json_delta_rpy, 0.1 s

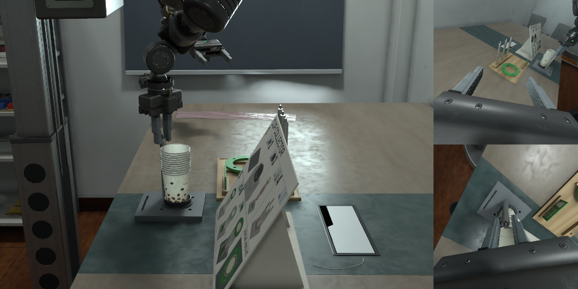R 261 -229 187, 0 0 -100, 69 73 0, 24. L 427 324 284, 40 -86 -31, -91 -42 2, 88. Base. Camera 352 -1556 625, 4 94 -33, 100 -4 -1

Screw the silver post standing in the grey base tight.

{"right": {"position": {"x": -0.3, "y": -0.1, "z": -0.3}, "rotation": {"roll": 0.0, "pitch": 0.0, "yaw": 12.2}}}
